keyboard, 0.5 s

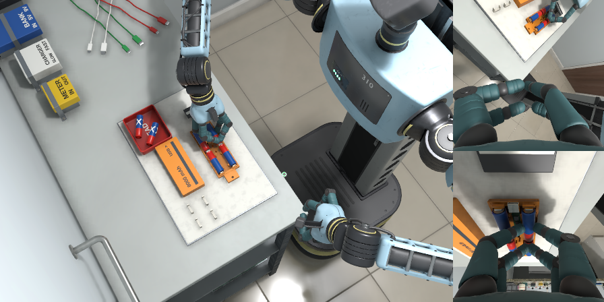R -41 1305 601, 21 92 -34, 86 0 52, 9, tips 18 -12 129, 19 13 130, -19 5 127, -19 -5 127. L 177 1203 365, -33 76 56, 23 -52 83, 0, tips 1 -1 132, 19 -13 106, -19 -12 106, -19 12 105. Base. Camera 1340, -1 92 39, 100 1 0

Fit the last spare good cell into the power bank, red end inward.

R> a3 r22 w6 i8 j5 z6 thumb 0 -28 13 index 0 44 31 middle 0 35 25 ring 0 -34 25
